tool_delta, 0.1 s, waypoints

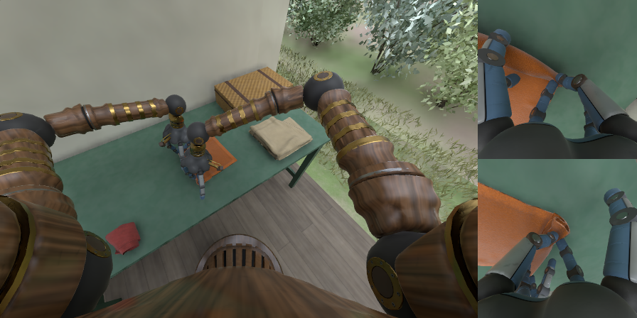R -208 695 364, -23 97 -9, -90 -25 -37, 1, tips 0 -11 181, 116 0 177, 0 10 182, -115 0 177. L -323 695 516, -23 97 -10, -89 -25 -37, 1, tips 0 8 180, 116 0 177, 0 -12 180, -115 0 177. Base. Head 0 56. Camera 1552, 0 83 55, 100 0 0

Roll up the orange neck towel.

R496492498491500500499t500514492i500500500m500480489r499500499 L501493499491500500499t500488493i500500500m500518490r499500500 B500500500 E501500
